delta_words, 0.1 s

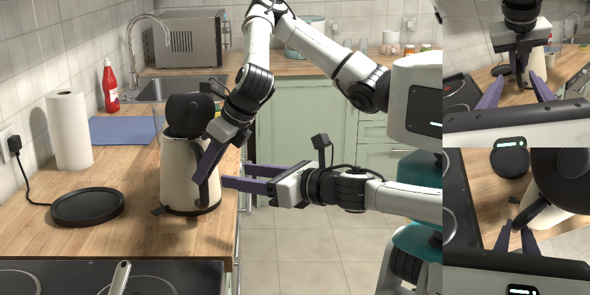R -62 444 975, -46 86 22, 48 3 88, 23. L 19 413 900, -76 14 64, 65 0 76, 64. Camera 572, -2 36 93, 100 4 0

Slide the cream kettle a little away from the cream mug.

R near 1 tipaway 0 open 28 L right 0
